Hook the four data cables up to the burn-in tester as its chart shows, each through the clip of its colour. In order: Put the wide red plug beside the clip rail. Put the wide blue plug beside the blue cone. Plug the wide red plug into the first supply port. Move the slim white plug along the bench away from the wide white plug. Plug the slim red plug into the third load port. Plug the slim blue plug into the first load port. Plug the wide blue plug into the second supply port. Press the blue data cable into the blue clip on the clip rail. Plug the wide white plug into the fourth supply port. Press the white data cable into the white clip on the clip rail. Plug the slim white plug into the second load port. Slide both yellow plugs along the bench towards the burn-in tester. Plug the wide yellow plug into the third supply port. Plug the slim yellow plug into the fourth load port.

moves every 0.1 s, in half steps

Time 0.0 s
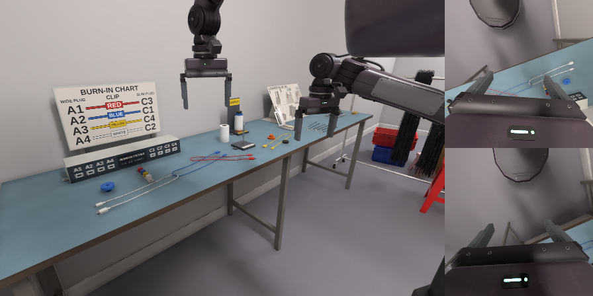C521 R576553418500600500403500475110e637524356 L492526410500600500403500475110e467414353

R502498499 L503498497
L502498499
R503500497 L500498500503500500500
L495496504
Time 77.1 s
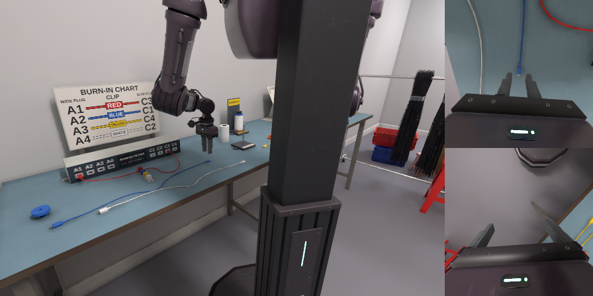C521 R631582502500600500403500523110e594524420 L484595490499600499433500574029e464520414

hold
hold
hold
L499520498502500499500
L499540498
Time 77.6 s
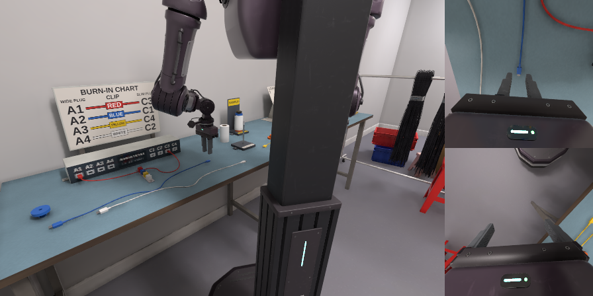C521 R631582502500600500403500523110e594524420 L484596490500600499433501574029e464519414

L499546498
L499542498503502500500
L499532498
L499522498502500499500
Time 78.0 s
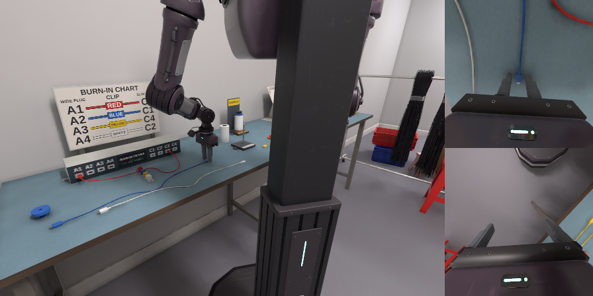C521 R631582502500600500403500523110e594524420 L484606490500600500434500575029e461518415

L500512500
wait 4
L500498497500500500471
hold
hold
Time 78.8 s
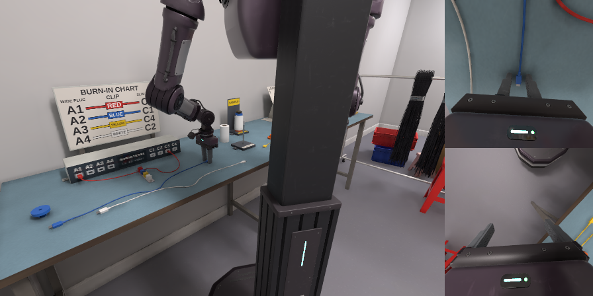C521 R631582502500600500403500523110e594524420 L484607490500600500433500575029e461518415

hold
hold
hold
hold
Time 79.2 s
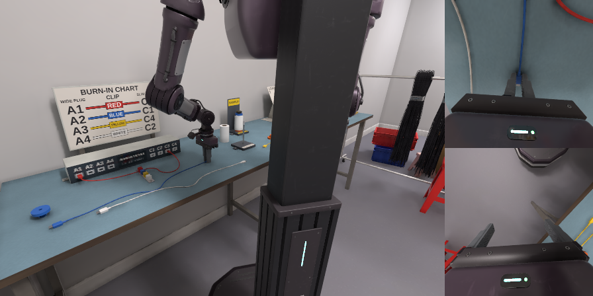C521 R631582502500600500403500523110e594524420 L484607490500600500433500575011e461518415

hold
L498488501500498500500
L495468504500492500500
L481448508500482500500
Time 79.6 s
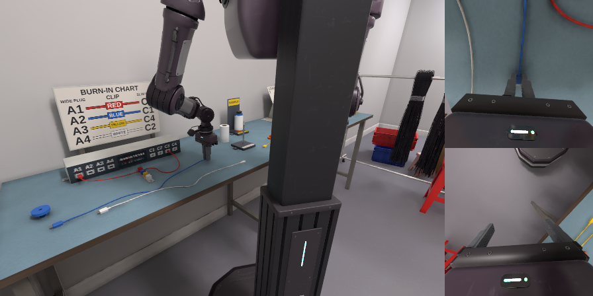C521 R631582502500600500403500523110e594524420 L483603490500600500430500572011e461518415

L463434514500468500500
L441436516498452501500
L421448517498440501500
L410464513498434501500
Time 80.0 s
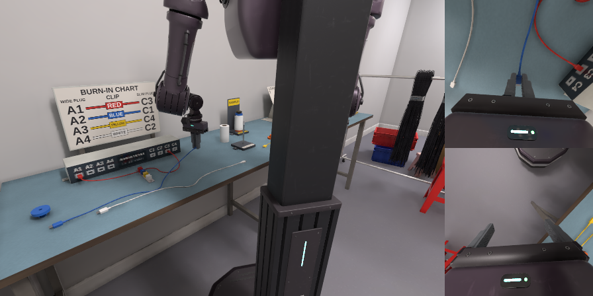C521 R631582502500600500403500523110e594524420 L469590495500600500408500540011e466520415

L405476507500432500500
L406486501500432500500
L404494495500432500500
L406504491500432500500
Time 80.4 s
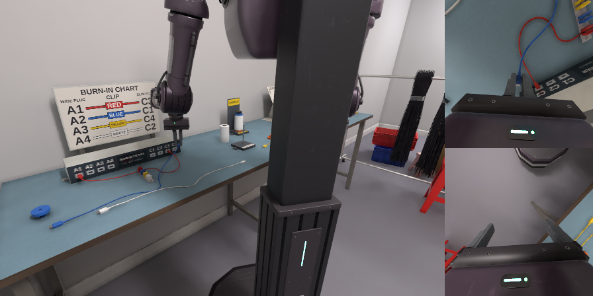C521 R631582502500600500403500523110e594524420 L448588495501600500401501488011e467520417

L405512484500432503500
L413520478500438503500
L423526475501446502500
L437532479501456502500
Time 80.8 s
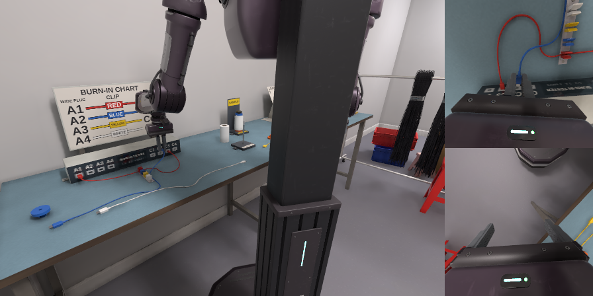C521 R631582502500600500403500523110e594524420 L429593490500600500416500446011e462519415

L452534488501468502500
L468532495501480502500
L482528499500490500500
L490518500500496500500
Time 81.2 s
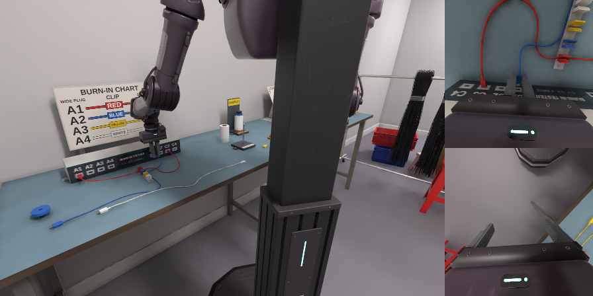C521 R631582502500600500403500523110e594524420 L423601490500600499424500435011e458517416

hold
hold
L503498497
hold
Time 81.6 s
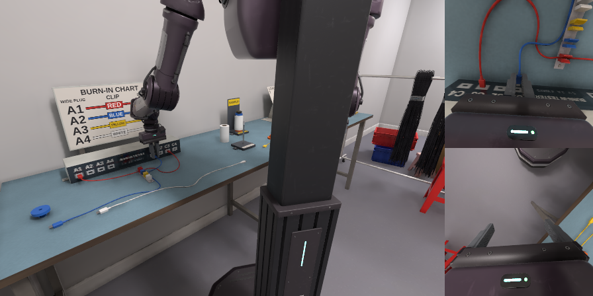C521 R631582502500600500403500523110e594524420 L423601490500600500424500435011e457517416

hold
hold
L497498505
L492500509501502502500
L492500509
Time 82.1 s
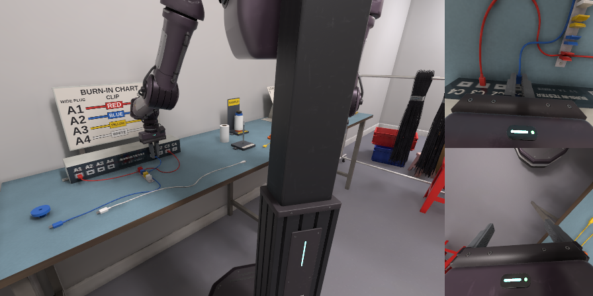C521 R631582502500600500403500523110e594524420 L422601491500600500424500435011e457516418

L493498508
L493496508
L492498509503500500500
L489498512504500502500
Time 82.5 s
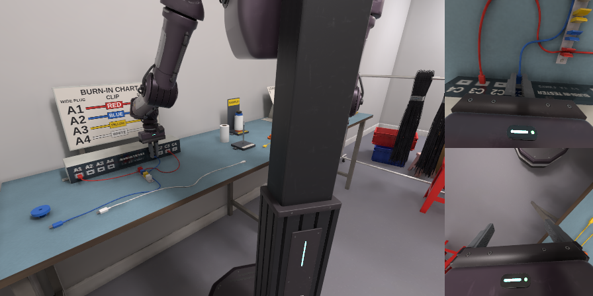C521 R631582502500600500403500523110e594524420 L421601492500600500423500436011e456515420

L485498517
L484498518505498503500
L483498521
L487498516505500503500
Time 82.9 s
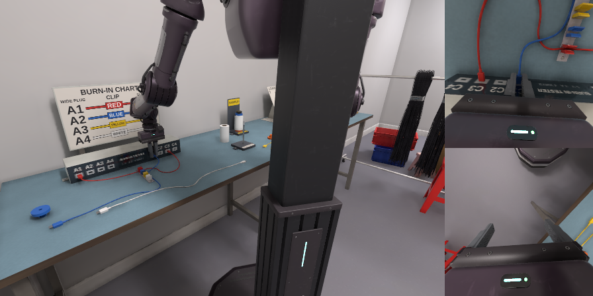C521 R631582502500600500403500523110e594524420 L420601493499600500424500435011e455514421

hold
hold
L493498508504498502500
L500498500503498500500
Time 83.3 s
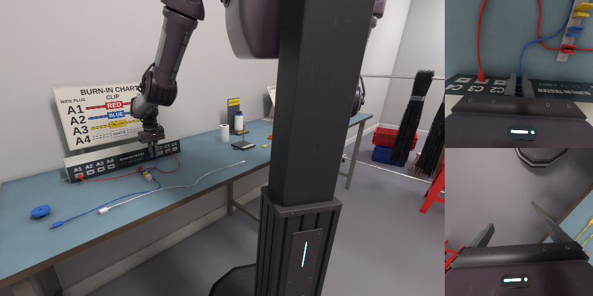C521 R631582502500600500403500523110e594524420 L420601493499600500424499435011e455514421

L503498497502500499500
L505498496
L505498496500500500500
hold
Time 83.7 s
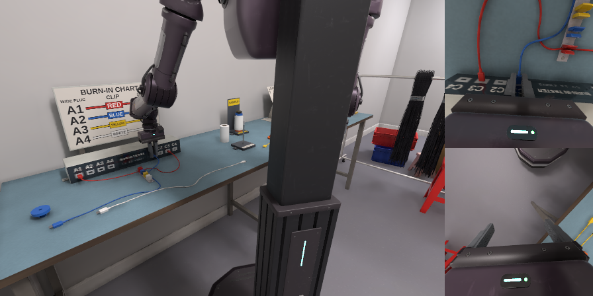C521 R631582502500600500403500523110e594524420 L420601493499600501424500435011e456515420

L505498496
hold
L505498496499502498518
hold
L505498496500500500500
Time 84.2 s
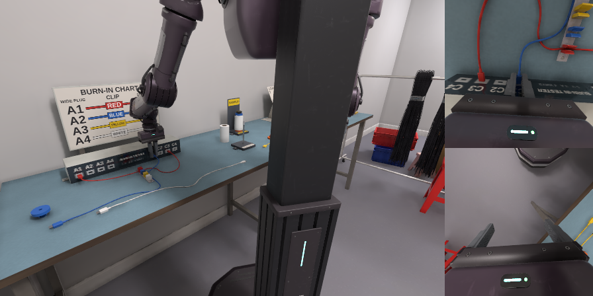C521 R631582502500600500403500523110e594524420 L420601493500600500424500436011e455515420

hold
hold
hold
L500496497
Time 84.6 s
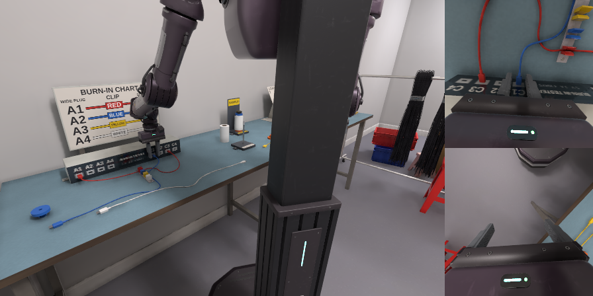C521 R631582502500600500403500523110e594524419 L420601493499600500424500435029e456515419

L498478494500498500500
L493458485500492500500
L484458454500480500500e512512470
L474470423500468500500
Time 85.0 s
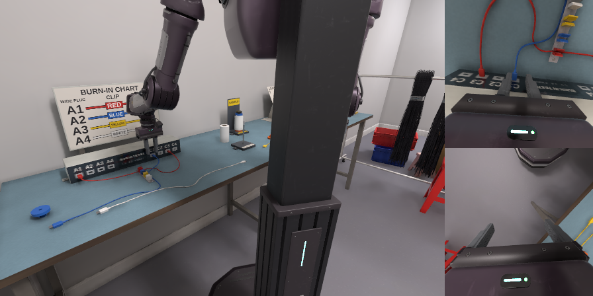C521 R631582502500600500403500523110e594524420 L419595491499600501427500432029e458517415

L468486403500460500500
L465496395499456498500
L465502395499456498500
L464502398500458500500
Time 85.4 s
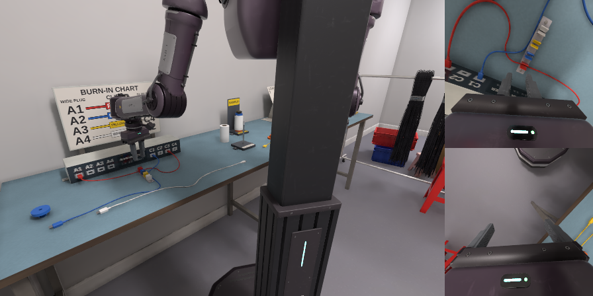C521 R631582502500600500403500523110e594524420 L411593467500600500454500411029e465521404

L466502397500458500500
L466502397500456500500
L466500397498456501500
L466500397498456501500
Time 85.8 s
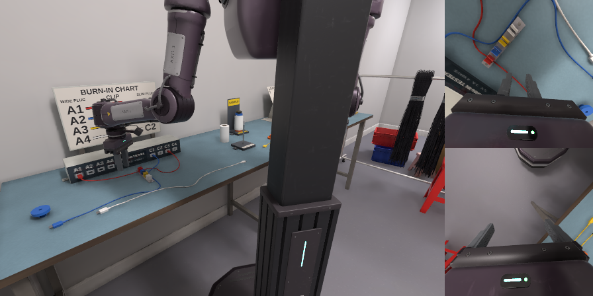C521 R631582502500600500403500523110e594524420 L403594444500600500486500401029e471522397

L464500398500458500500
L464502398500458500500e501498479
L464502398498458501500
L464500398498456501500
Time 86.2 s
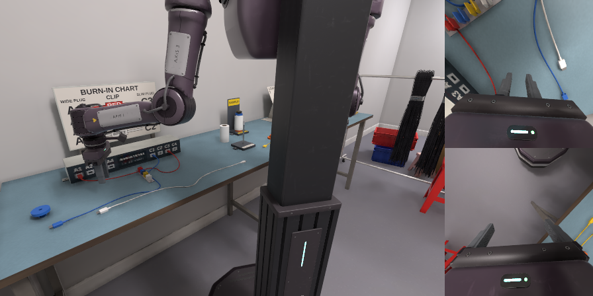C521 R631582502500600500403500523110e594524420 L396594424500600500515500401029e472522392

L467500398500456500500
L467500398500458500500
L468500403498460501500
L470500409498462501500
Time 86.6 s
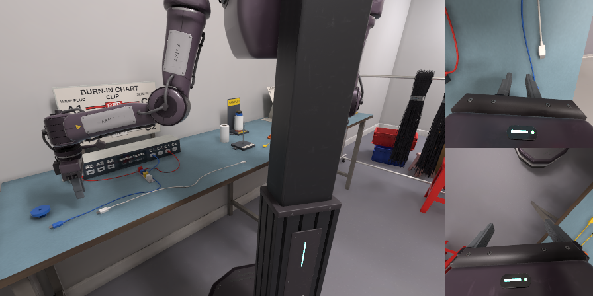C521 R631582502500600500403500523110e594524420 L388594402500600500546500411029e469521389

L473500419500466500500
L479500432500472500500
L482498445498478501500
L487498459498482501500
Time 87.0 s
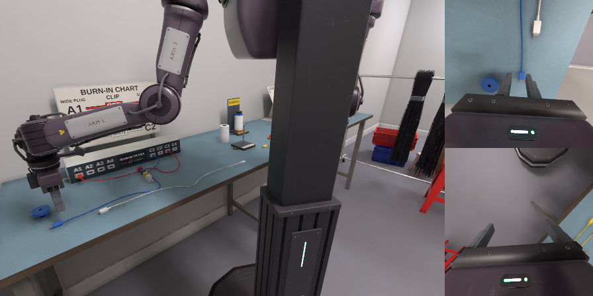C521 R631582502500600500403500523110e594524420 L382595386500600500566500425029e465519387

L494498477
hold
hold
L503498500500500500500
L502498499
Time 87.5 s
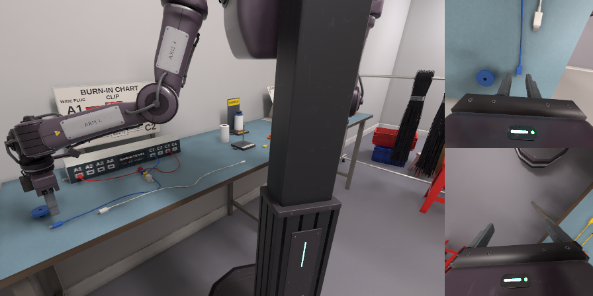C521 R631582502500600500403500523110e594524420 L381595382500600500571500429029e464519386

hold
hold
hold
L502518499
L503538497500498500500e491492482
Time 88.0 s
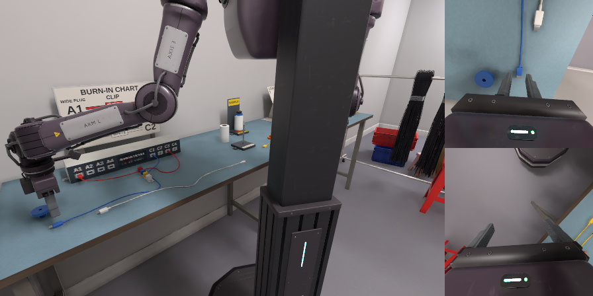C521 R631582502500600500403500523110e594524420 L381598382500600500571500429029e464518385

L505544496
L502540496
L502532499501500502500
L503522500
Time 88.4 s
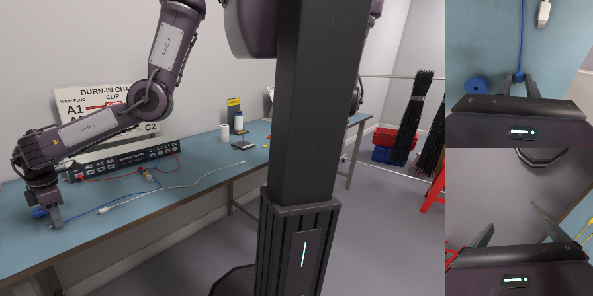C521 R631582502500600500403500523110e594524420 L381606381500600500571500430029e461517383

L503512500
L502502499
hold
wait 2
L502498499500500500471
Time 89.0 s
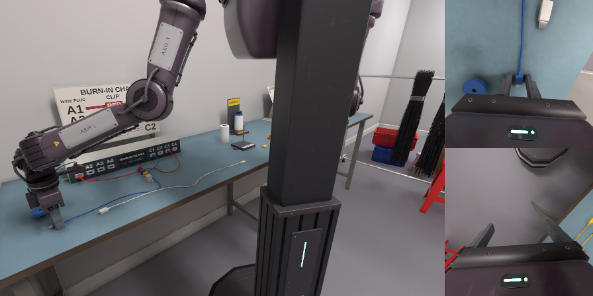C521 R631582502500600500403500523110e594524420 L381607381500600500571500430029e461517383

hold
hold
hold
hold
hold
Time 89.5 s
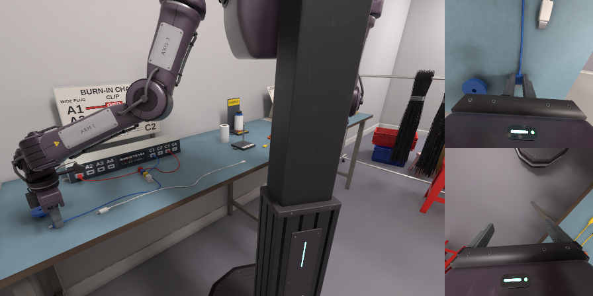C521 R631582502500600500403500523110e594524420 L381607382500600500571500430015e460517383

L502486499
L500462500500502500500
L501450514500518500500
L503450539500540500500
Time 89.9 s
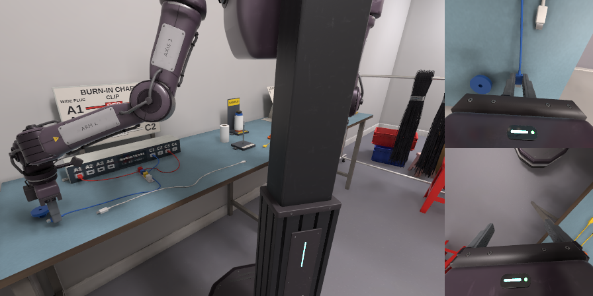C521 R631582502500600500403500523110e594524420 L380601383500600500567500426015e462518383

L501462558500558500500
L501480571502566499500
L501490578502570499500
L502494586500572500500
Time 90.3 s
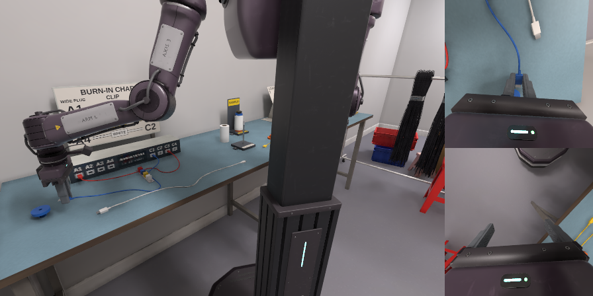C521 R631582502500600500403500523110e594524420 L380596396500600500532500405015e461517385

L504494594500568500500
L507496602502564499500
L507498605502562499500e463488522
L504498604500560500500
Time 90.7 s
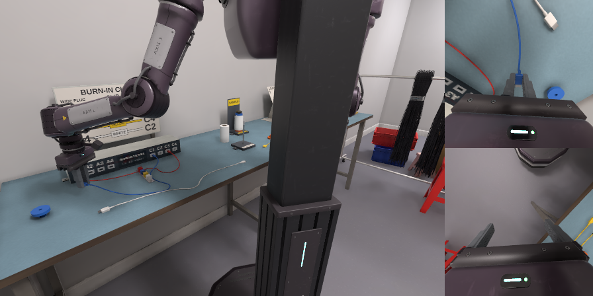C521 R631582502500600500403500523110e594524420 L381595420500600500475500403015e454516389

L495502599500558500500
L482508586503556500500
L473512568503550500500
L469516551500542500500
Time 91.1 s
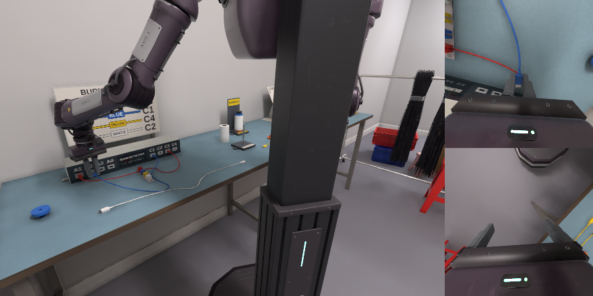C521 R631582502500600500403500523110e594524420 L378597440500600500437500422015e443510398

L472516535500532500500
L478514523501522502500
L487510513501512502500
hold
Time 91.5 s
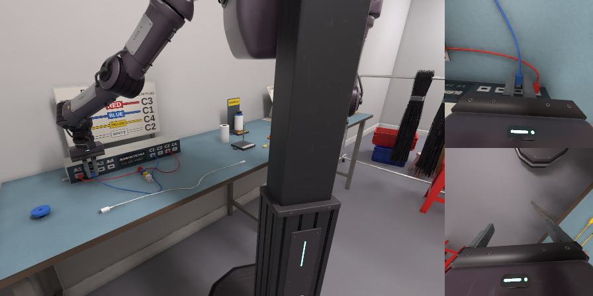C521 R631582502500600500403500523110e594524420 L372601445501600500424500435015e436504406

L502498499501502502500
hold
L504498499500500500500
hold
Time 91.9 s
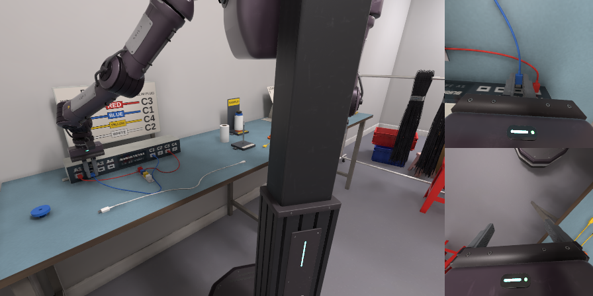C521 R631582502500600500403500523110e594523420 L372601446500600500423500436015e436504406

hold
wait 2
L503496497
hold
L504496499
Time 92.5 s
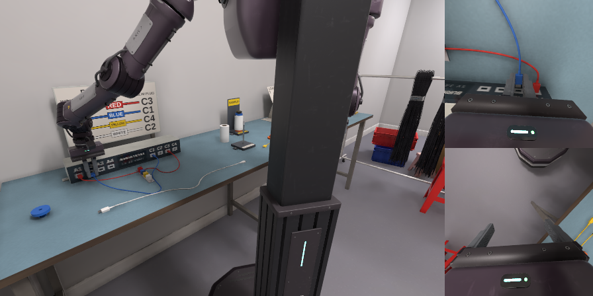C521 R631582502500600500403500523110e594524420 L372601446500600500423500436015e436504406

hold
hold
hold
L497498503
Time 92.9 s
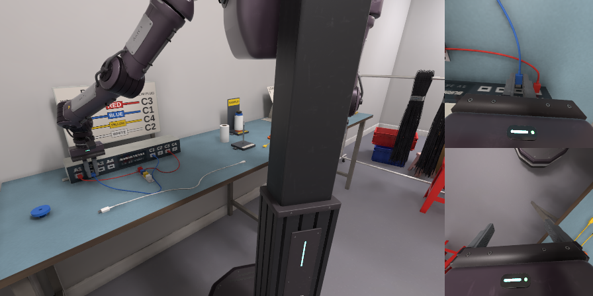C521 R631582502500600500403500523110e594524420 L372601446500600500423500436015e436505406

L491498508500498500500
L489498509
L491498508
L492496509
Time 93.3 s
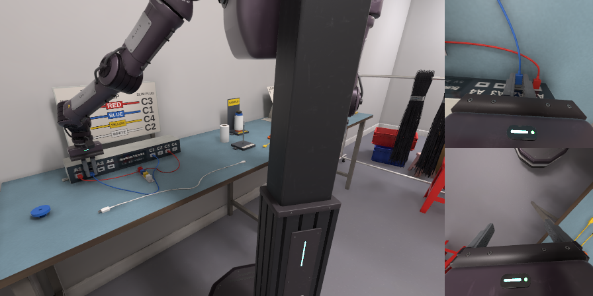C521 R631582502500600500403500523110e594524420 L370602448500600500424500435015e434502410

L493496511501500502500
L492496512503500503500
L487496516504500505500
L485496520507500505500
